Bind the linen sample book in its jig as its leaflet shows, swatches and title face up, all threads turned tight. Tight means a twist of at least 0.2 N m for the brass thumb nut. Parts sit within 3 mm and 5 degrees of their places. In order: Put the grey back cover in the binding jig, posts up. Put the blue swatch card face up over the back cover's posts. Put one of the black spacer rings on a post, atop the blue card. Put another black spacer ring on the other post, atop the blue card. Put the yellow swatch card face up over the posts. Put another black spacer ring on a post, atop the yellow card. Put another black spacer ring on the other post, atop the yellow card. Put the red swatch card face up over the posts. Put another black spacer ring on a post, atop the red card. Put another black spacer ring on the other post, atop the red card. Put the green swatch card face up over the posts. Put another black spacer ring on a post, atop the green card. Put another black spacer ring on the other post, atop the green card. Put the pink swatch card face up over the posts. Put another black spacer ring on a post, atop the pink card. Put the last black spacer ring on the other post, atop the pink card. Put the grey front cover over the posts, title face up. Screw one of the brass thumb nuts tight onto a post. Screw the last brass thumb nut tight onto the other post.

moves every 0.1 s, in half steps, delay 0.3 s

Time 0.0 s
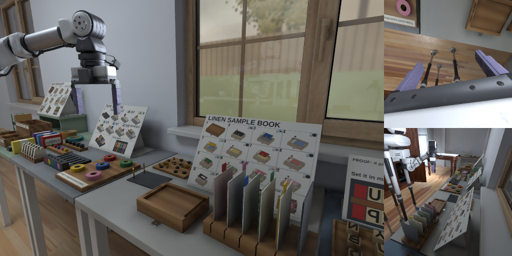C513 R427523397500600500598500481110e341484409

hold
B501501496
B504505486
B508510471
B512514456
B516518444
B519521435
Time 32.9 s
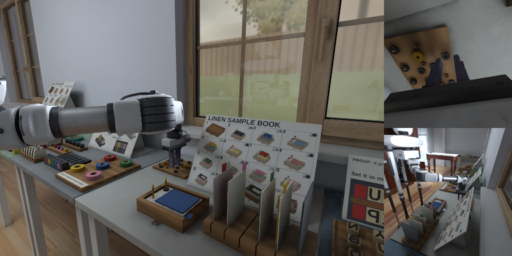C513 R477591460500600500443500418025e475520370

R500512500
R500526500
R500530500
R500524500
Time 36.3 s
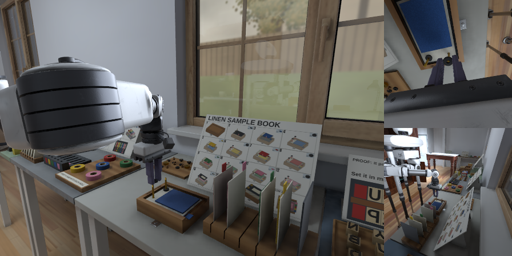C513 R467577396500600500443500418019e465509305

R488520508
R495516504
R501518502
R500522500
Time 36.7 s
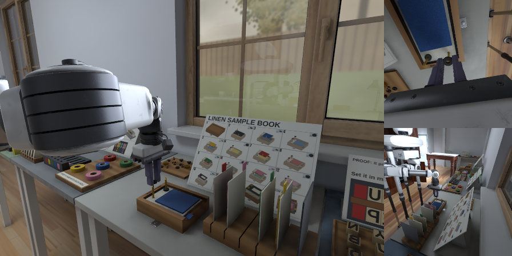C513 R465579397500600502443502418019e465511306

R500534500
R500544500
R500542500
R500530500500500500510
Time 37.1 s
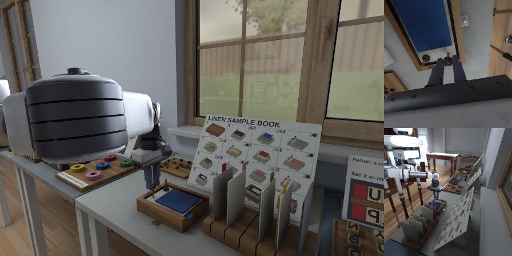C513 R465583398500600502443502418019e466513306

R500518500500500500506
hold
hold
R500502500
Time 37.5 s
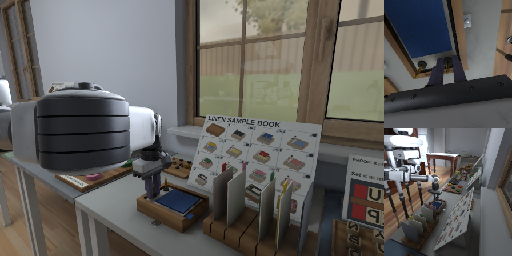C513 R465591398500600502443502418019e467516307

hold
hold
hold
hold
R500476500
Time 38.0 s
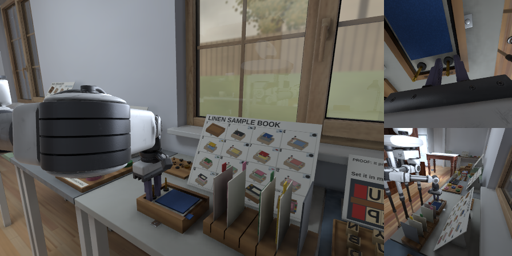C513 R465592398500600502443502418025e467516307

R502450499502500499540
R515426493500500497540
R531418484497500497540
R555422472497500497540
R572432462496500495540
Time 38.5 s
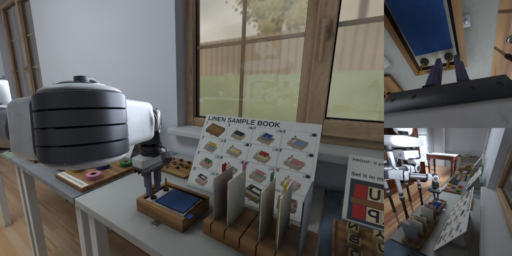C513 R466583397501600502443503418027e465512305

R583438458493502495540
R585440458493502495540
R584440457495502494530
R584438457495502494500
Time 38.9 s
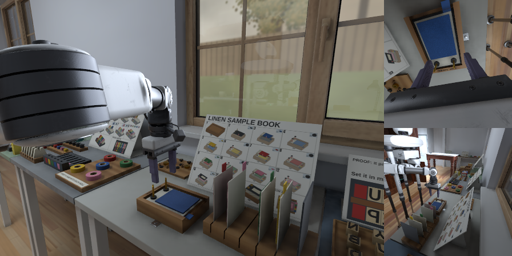C513 R480568390504600499442502418080e461504301

R584440457493502492500
R587446457493500492500
R592458453493500492500
R595472451493502492500
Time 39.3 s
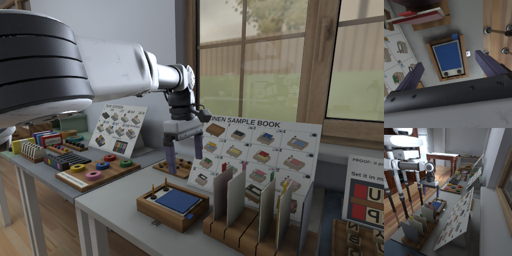C513 R497555381508600496441501419110e458498299

R599490449493502492500
R600502451495502491500
R602510450495502491500
R602510450492502491500
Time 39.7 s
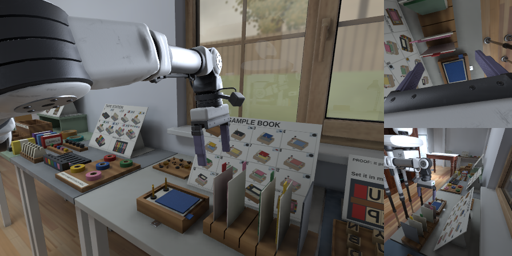C513 R519549370513599491441500419110e459497301

R597510451492502491500
R593510455495502491500
R575510462496502493500
R556508473496500495500
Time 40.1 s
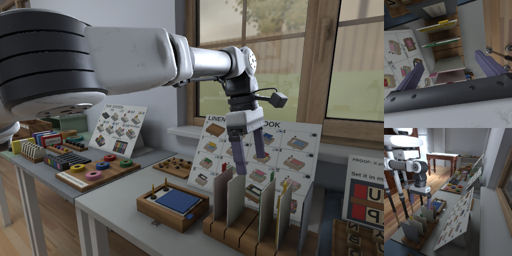C513 R537551361517598487440500420110e462499305

R530504485497500497500
R512502495
hold
hold
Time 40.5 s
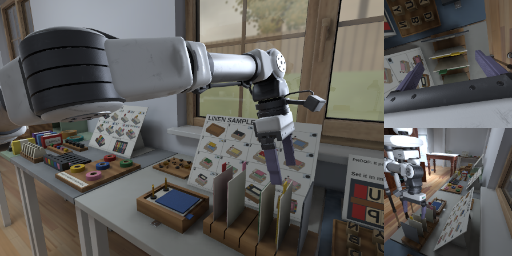C513 R549552355520597485439500420110e465501309

R498516501
R500536500500502500500
R500560500
R501572502
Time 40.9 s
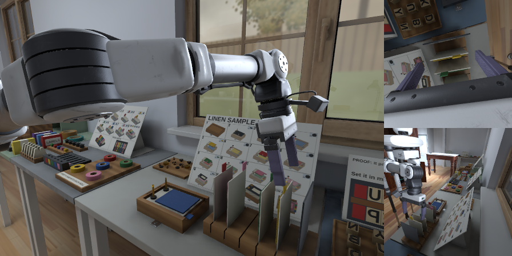C513 R549553355520597484439500421110e465501309

R501572502
R500564500500500500496
R500544500
R500526500
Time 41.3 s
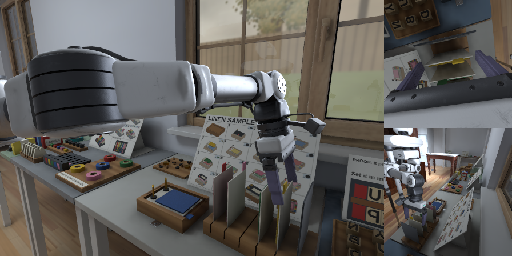C513 R549566355520597484439500421110e466507308

hold
R498502501500500500496
hold
R500500500500500500496
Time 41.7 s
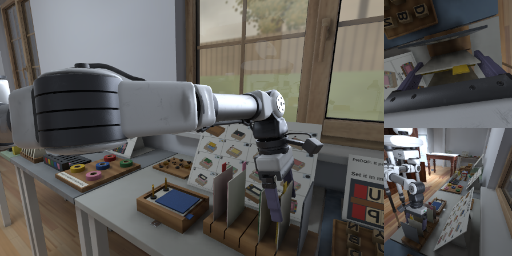C513 R549573355520597484439500421106e466510307

hold
R500500500500500500496
R500500500
hold
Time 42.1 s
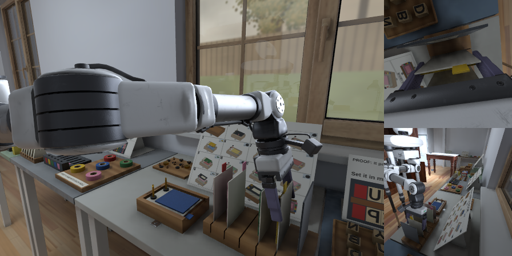C513 R549573355520597484438500421100e466510307

hold
R500474500
R500444500
R500410500
R499394498e492458507
R500384500
R500384500
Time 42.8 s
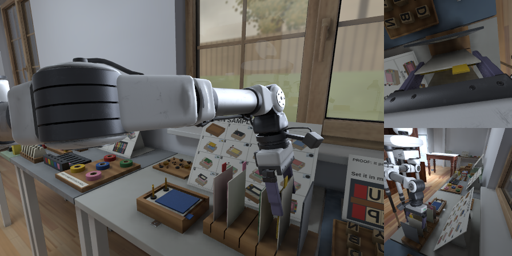C513 R549563355520597484439500421100e466506308

R498384501
R493386504
R469402519504498505500
R441422535509498511500
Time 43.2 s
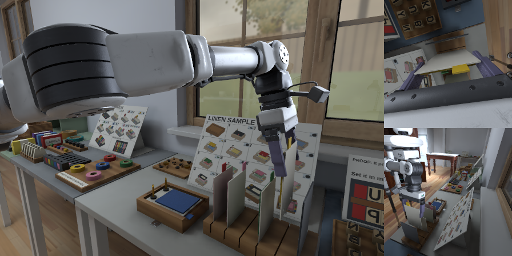C513 R549542355520597484438500421099e464495311

R415454549513498518500
R402480558514498522500
R393496563515496524500
R392500564517498523500
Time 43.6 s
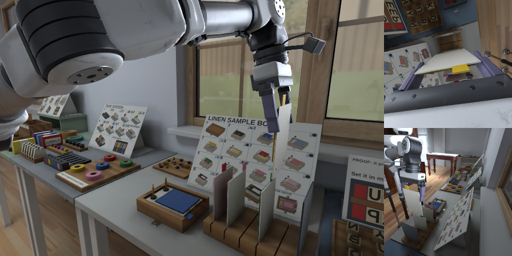C513 R538522361514598490439500420099e461488312

R392500564518498524500
R392504564516498525500
R396518563515498524500
R403538559515498521500
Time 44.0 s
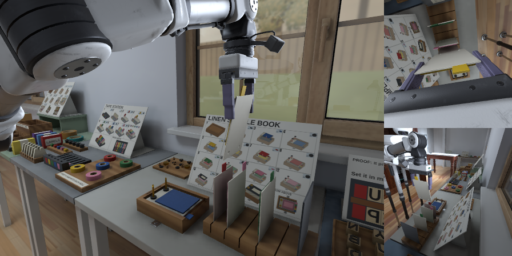C513 R519521373501600499441500419099e460488308

R418566549513498518500
R432588540512498516500e506548479
R441600535510498515500e506554479
R443598535510500512500e507560481
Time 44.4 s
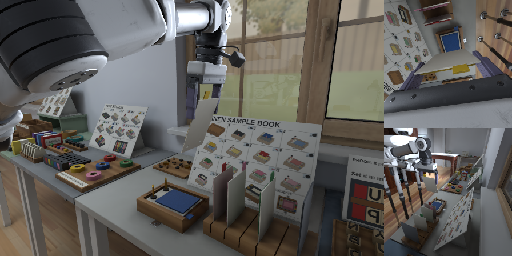C513 R497528386485598510442500418099e460495305

R437590541508500509500
R431578543505500506500
R442570537504500505500
R461566525
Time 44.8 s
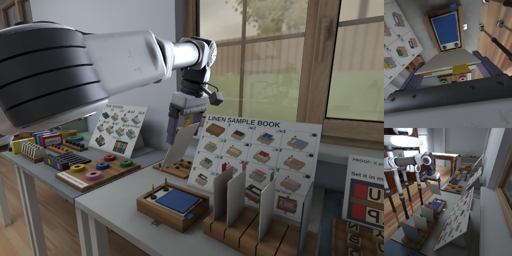C513 R487546392477596516443500418099e462506301

R491564508
R516558491
R531552478
R534548476499500498500
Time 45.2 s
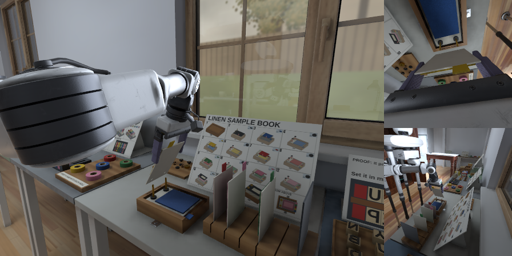C513 R476561399475595518443500418099e463513302

R531550478
R525552484
R518554487
R512550492
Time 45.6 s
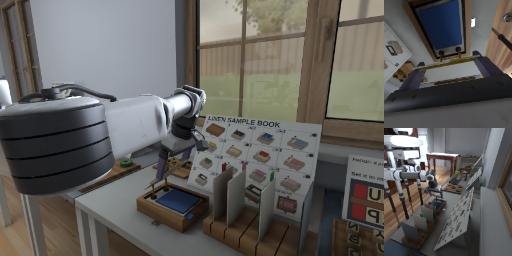C513 R482571395474595518443500418100e463519300

R505530496
R502512499
hold
hold
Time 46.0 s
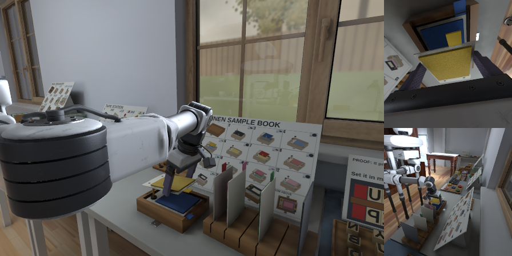C513 R485582393474595518443500418099e463524299

R510500494
R518500487497500497500
R518500487
R509502492499500498500
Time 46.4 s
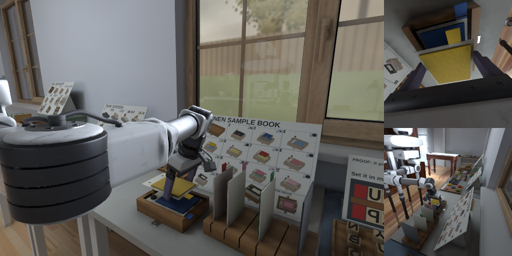C513 R485582393474595518443500418099e463524299

R505506496
R502508499
R500512500497500497500
R498516501496500495500
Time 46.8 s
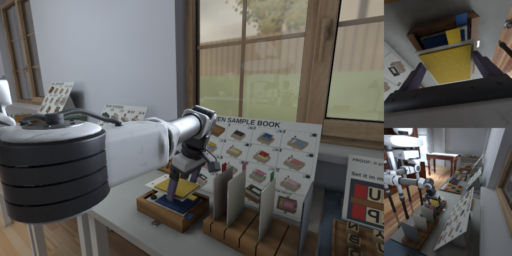C513 R488582391475595517443500418099e462523299

R498522501496500493500
R501526502496500493500
R500522500496500495500
R500516500497500497510
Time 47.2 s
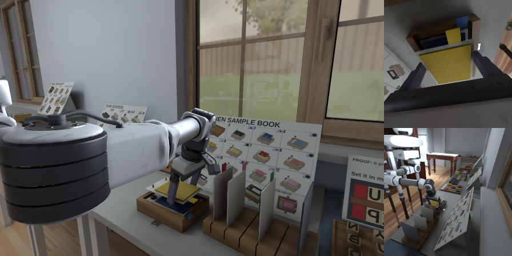C513 R488585391478596515443500418099e463524299

R500510500497500497508
R500506500
hold
hold
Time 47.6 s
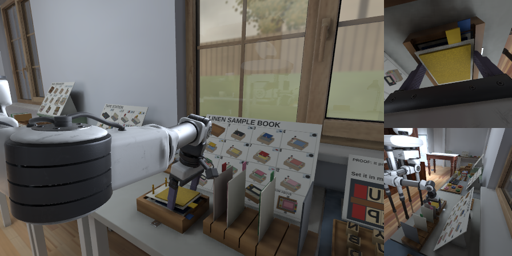C513 R488590391481597513443500418099e463524300

hold
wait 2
R498478501
R493452504500502500460
R479430513497506497460
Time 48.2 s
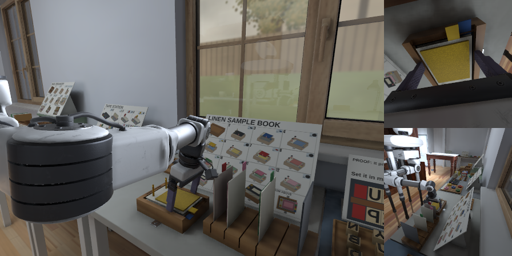C513 R488590391482598512443500418107e463524300

R461424525495510497460
R454432548493512495500
R455452567493516495460
R466486587493516495460
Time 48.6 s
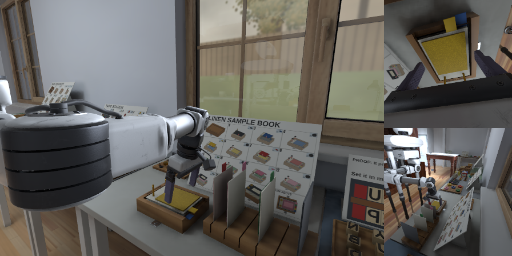C513 R485580392483598512441500419107e463516301

R478516598495516497460
R487532601495516497467
R491536600496516495500
R490538598495514494500
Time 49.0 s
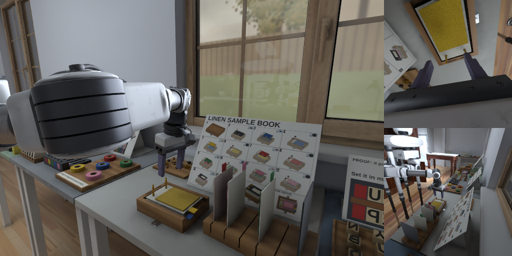C513 R477572407488599508432498426052e470510315

R491538600495514494500
R495536602496514495500
R498532602496514495500
R505528601498512494500
